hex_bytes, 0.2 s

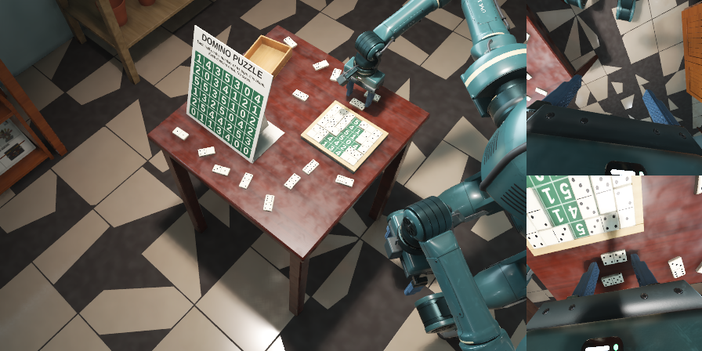R 243 1118 919, 0 100 0, -75 0 66, 58. L 239 920 325, 0 100 0, 18 0 -98, 110. Base. Camera 1879, -4 86 50, 100 4 0

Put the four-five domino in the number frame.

7F47FF802800800800798800800800800800800000800800800
